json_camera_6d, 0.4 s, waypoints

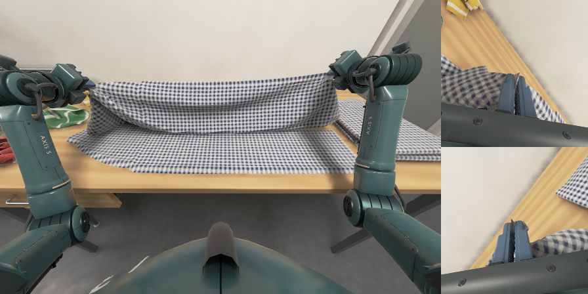R 368 -240 501, 10 -41 91, 76 62 20, 4. L -412 -193 477, -8 -41 91, 77 -60 -20, 4. Base. Head 0 43. Camera 1201, 0 -73 -68
{"right": {"position": [0.368, -0.240, 0.501], "rotation": [0.641, -0.671, -0.372, 0.761, 0.617, 0.200], "gripper": 0.004}, "left": {"position": [-0.412, -0.193, 0.477], "rotation": [-0.631, -0.686, -0.364, 0.772, -0.603, -0.201], "gripper": 0.004}, "base": [0.000, 0.000, 0.000], "head": [0.001, 0.752]}

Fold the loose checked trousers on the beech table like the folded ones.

{"right": {"position": [0.368, -0.241, 0.501], "rotation": [0.639, -0.672, -0.374, 0.764, 0.611, 0.206], "gripper": 0.002}, "left": {"position": [-0.413, -0.194, 0.477], "rotation": [-0.632, -0.684, -0.364, 0.771, -0.605, -0.201], "gripper": 0.001}, "base": [0.000, 0.000, 0.000], "head": [0.002, 0.752]}
